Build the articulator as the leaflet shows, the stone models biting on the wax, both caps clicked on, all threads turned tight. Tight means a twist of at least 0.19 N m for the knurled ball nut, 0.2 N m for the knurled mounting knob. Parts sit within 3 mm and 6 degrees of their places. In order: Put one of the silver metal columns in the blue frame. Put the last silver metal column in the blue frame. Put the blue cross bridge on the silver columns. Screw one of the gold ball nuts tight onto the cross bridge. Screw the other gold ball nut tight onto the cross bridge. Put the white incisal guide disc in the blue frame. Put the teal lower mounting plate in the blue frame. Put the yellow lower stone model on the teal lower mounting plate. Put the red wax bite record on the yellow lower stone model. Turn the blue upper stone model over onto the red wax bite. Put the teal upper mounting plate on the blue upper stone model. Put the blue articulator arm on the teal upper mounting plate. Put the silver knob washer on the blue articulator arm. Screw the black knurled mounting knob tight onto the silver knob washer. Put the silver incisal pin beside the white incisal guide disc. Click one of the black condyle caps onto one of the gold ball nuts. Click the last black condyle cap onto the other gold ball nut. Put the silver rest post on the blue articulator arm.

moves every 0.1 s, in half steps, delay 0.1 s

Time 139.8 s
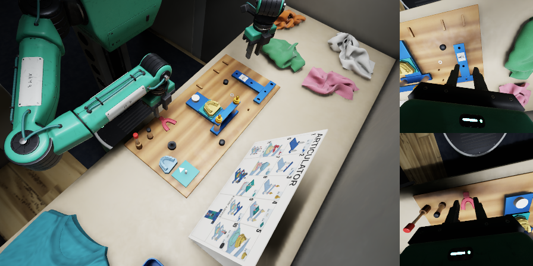C561 R476691374499600499565501576034e408642313 L564670432501600500587499549033e572615525

hold
hold
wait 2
R500516500
R500534500500498497500
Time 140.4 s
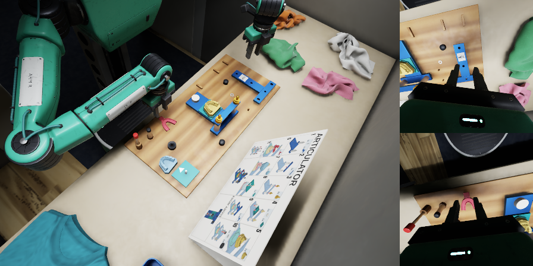C561 R476691374499600499565502576034e409642313 L564670432501600500587499549033e572615525

R497546500
R497546500
R498538501e500510503
R498528501
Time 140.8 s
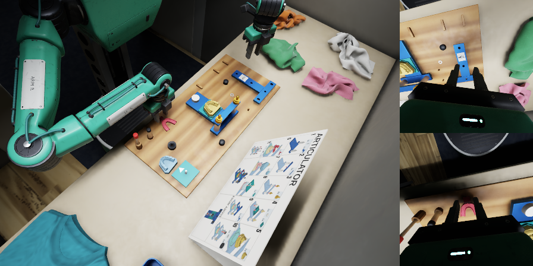C561 R476700374500600499564501577034e407647313 L564670432501600500587499549033e572615525

R500514500
hold
R498502501
R498502501500500500482
hold
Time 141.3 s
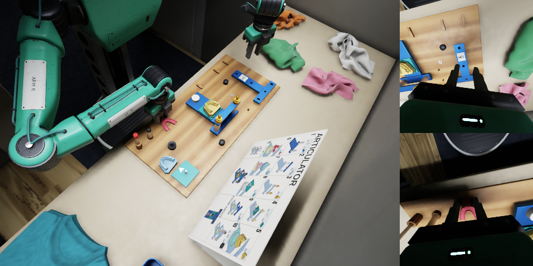C561 R477703374500600499564501577034e407647313 L564670432501600500587499549033e572615525

hold
hold
R498502501500500500497
hold
R498502501500500500496
R498502501500500500508
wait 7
R500490503
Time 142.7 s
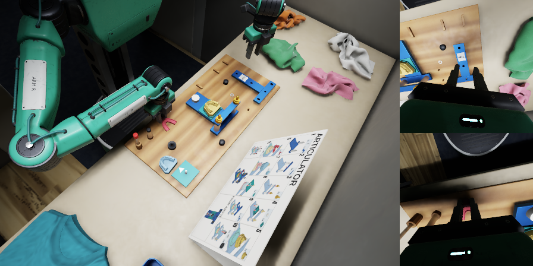C561 R477703374500600499564501577017e407647313 L564670432501600500587499549033e572615525

R507476505
R529464513
R551456520
R571454529
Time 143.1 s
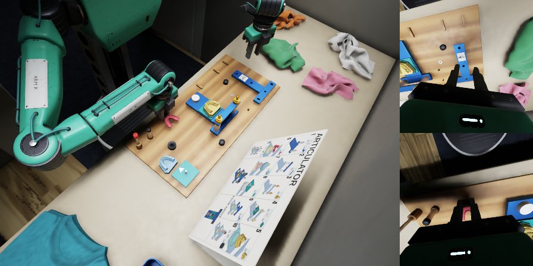C561 R481697376500600499564501577017e410646314 L564670432501600500587499549033e572615525

R579458533
R583462535
R584466532
R581474531e582480533
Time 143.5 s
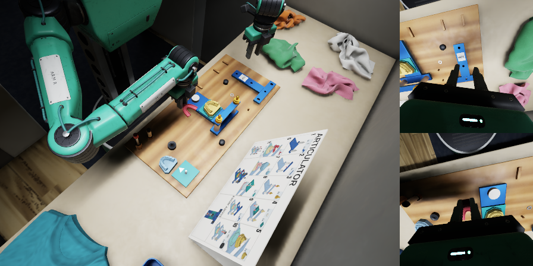C561 R496689382499600499564501577017e430643318 L564670432501600500587499549033e572615525

R578484531e575482534
R563496526
R544504518
R526510509
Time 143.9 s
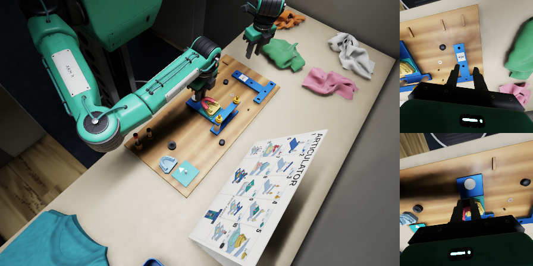C561 R514685388499600499564501577017e446640325 L565670432501600500587499549033e572615525

R512514505
hold
R498506501
R497502500
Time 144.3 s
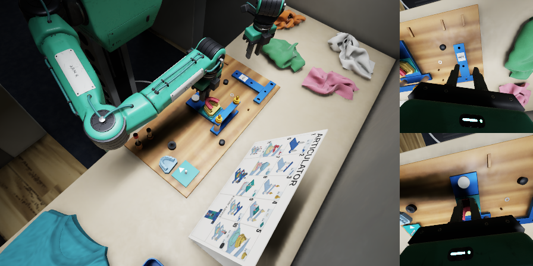C561 R517687389500600499564501577017e449641327 L564670432501600500587499549033e572615525

hold
hold
hold
R497500500
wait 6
R500506500500502500500
R502512499
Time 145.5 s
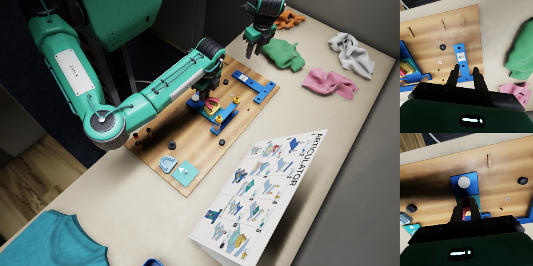C561 R517687389500600499564501577017e449641327 L564670432501600500587499549033e572615525

R502514499
R500512500
hold
hold
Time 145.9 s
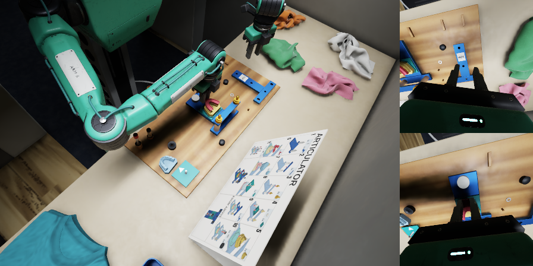C561 R517689389500600499565501576017e449642328 L564670432501600500587499549033e572615525

hold
R497504500501500502510
hold
R498502501500500500500
R498500501
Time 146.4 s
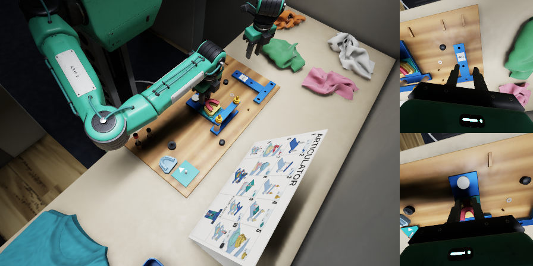C561 R517690389499600499565501576027e449642328 L564670432501600500587499549033e572615525

hold
hold
R497486497
R494470490
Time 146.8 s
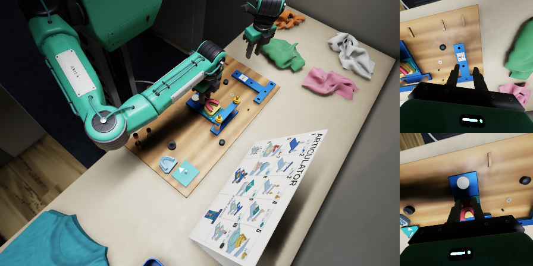C561 R517689389499600499565501576027e449642328 L564670432501600500587499549033e572615525

R479468463500504500500
R463478434500508500500
R451492410500510500500
R448506403500510500540e413490458
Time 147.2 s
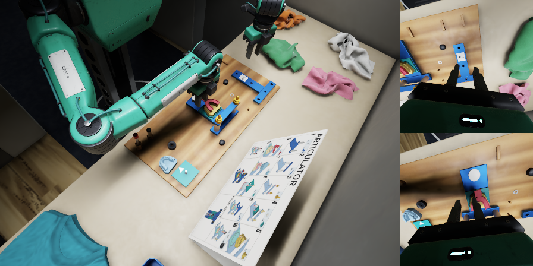C561 R512683379499600499568501574027e442639323 L564670432501600500587499549033e572615525

R449514402500512500540
R449516402500512500537
R448518403500510500500
R448516400499510498500
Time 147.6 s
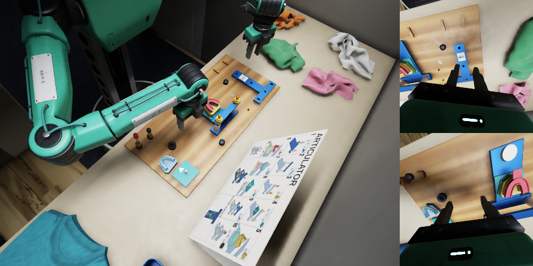C561 R501686358499600500573501568077e423639315 L564670432501600500587499549033e572615525

R449516402499510498500
R449518405498510501500
R454516413498510501500e434492493
R461514428500508500500e446490495
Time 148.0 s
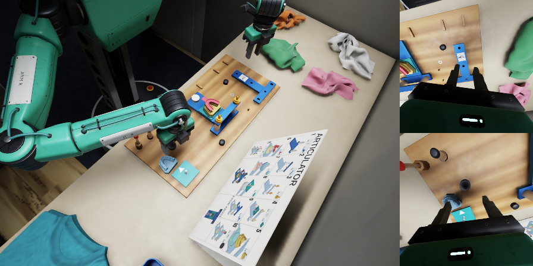C561 R491690337499600499578501562077e404639311 L564670432501600500587499549033e572615525

R473510452500506500500
R483506470
hold
R497502497
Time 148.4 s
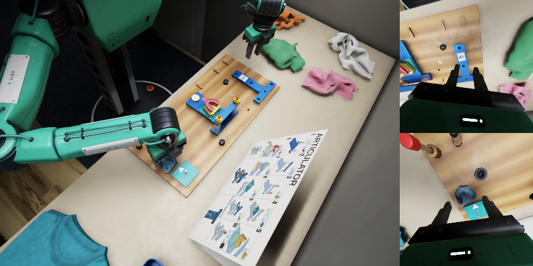C561 R486691328500600500580501559077e395638311 L564670432501600500587499549033e572615525

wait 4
R500500503
hold
R500500503
hold
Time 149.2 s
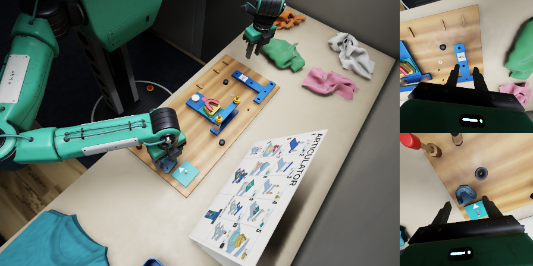C561 R486691327499600499580501559077e395638311 L564670432501600500587499549033e572615525

hold
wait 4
R498516501
R498532501
R498544501
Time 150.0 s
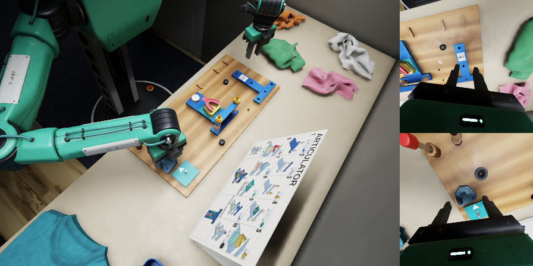C561 R486693327499600499580501559077e395638311 L564670432501600500587499549033e572615525

R500544500
R500538500
R498528501
R498514501
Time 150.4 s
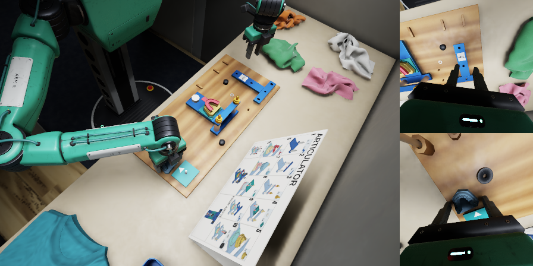C561 R486702327499600499580501559077e395642312 L564670432501600500587499549033e572615525

hold
hold
R498500501498500501478
hold
hold
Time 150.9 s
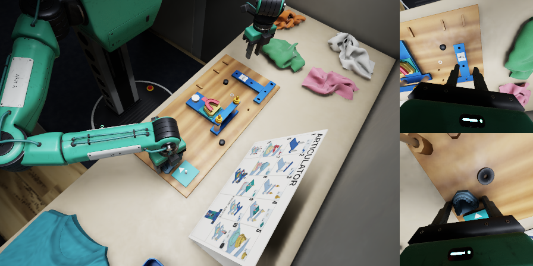C561 R486703327499600499580501559075e395643312 L564670432501600500587499549033e572615525

hold
hold
R497502500500500500493
R497502500500500500504
hold
R498502501
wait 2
R500486503502500499500 L491496492494504505540
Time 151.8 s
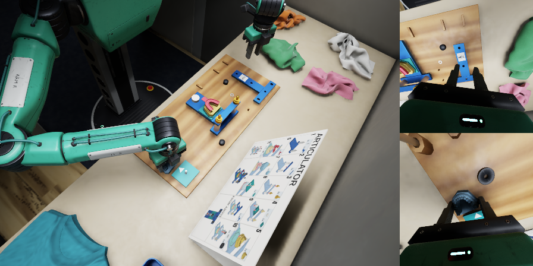C561 R486703327499600499580502559060e395643312 L564670432501600500587499549033e572615525

R505468509506502495500 L482488481483508511540
R520446530520508486500 L468476464470514520534
R536432556534516475500e492492499 L454466448456522529500
R549424571546520467500e487498500 L445456434446526535500
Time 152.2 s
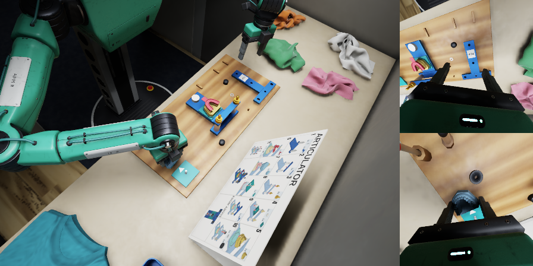C561 R489694331506599509583490555060e394642311 L559666426489598484590516540080e572617527

R553420576551522465500e488506502 L440448428439528536500
R554416577556522467500e493516504 L434442424432528534500
R554412577557522468500e495518504 L434440424428526532500
R553412576558520470500e501520504 L437438428428522529500
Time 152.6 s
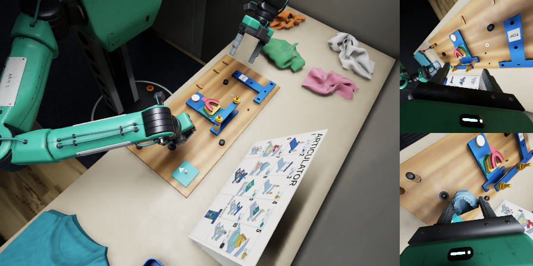C561 R501677347533585541583453531060e391643312 L546655411460576449587549506080e571624531

R552410574559518471500 L440436428425518529500
R550410573561516473500 L441438432425514526500
R549408571561514473500 L446442438430510522500
R547406572562510474500 L455448449440508519500e489588459
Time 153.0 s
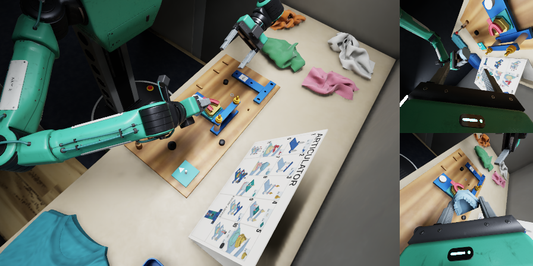C561 R512658363554553565573432495060e392648313 L534641396441533426574557466080e571638529

R545408569560508476500 L465460461450504515500e487580459
R540420560556506479500 L475472474465502511500
R533434548546504483500 L484484484480502507500
R521454532531504487500 L492492494490500503500
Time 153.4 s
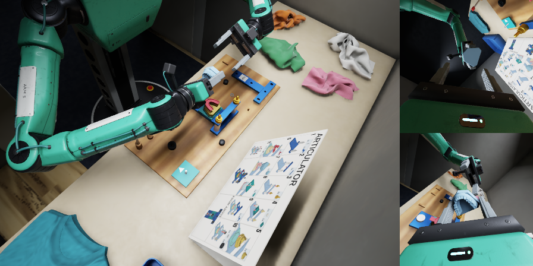C561 R520641375563518576562430465060e399659316 L528634389437505423568551447080e568654522

R512472521520502493500
R505488512
R501496504503500497500
R498500501
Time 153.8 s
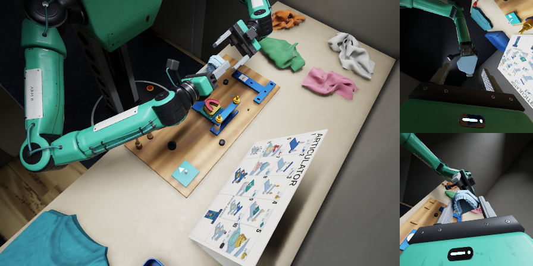C561 R524634380564502577558433453060e403665319 L527633388437500423567549445080e568657520

hold
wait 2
L496502501
hold
hold
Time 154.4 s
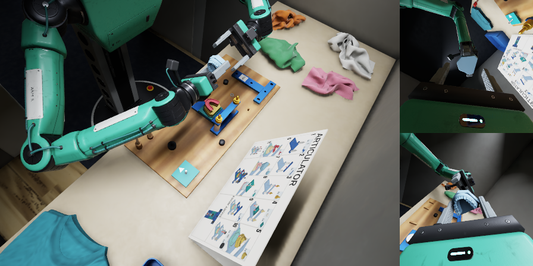C561 R524634380564501576557433453060e403665319 L527633388437500423567549445080e568657520

hold
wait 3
L494500492500502500500
L486498483
L481498477500502497500
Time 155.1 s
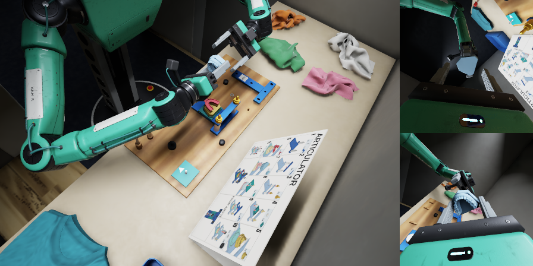C561 R524634380564501576557433453060e403665319 L527633387436500423567550445080e568657519

L480498475
L482496479
L485500482
L486502486
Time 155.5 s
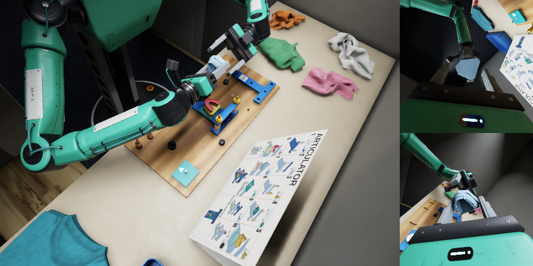C561 R524634380564501576557433453060e403665319 L523632381436501424567549444080e569657513

L488500489
L493500495
hold
hold
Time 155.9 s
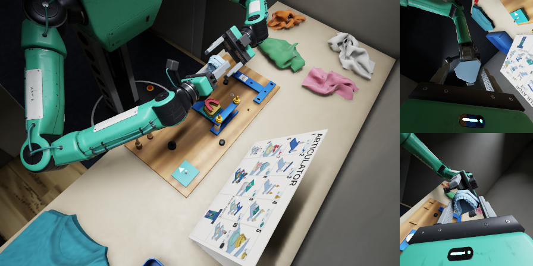C561 R524634380564501576557433453060e403665319 L521632379436501424567549444080e569657510

L497500503499500498470
hold
hold
hold
hold
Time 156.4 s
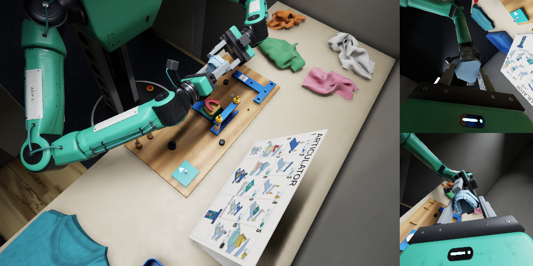C561 R524634380564501577557433453060e403665319 L521632379436501423567548444055e569657510

L498502501500500500494
Le502492496
hold
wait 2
R498500501500500500518
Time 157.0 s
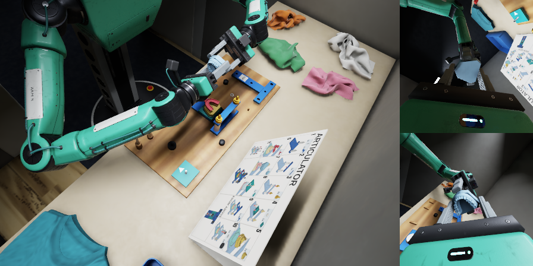C561 R524634380564501576557433453060e403665319 L521632379436501424567548444055e569656510

hold
L498500501
hold
hold
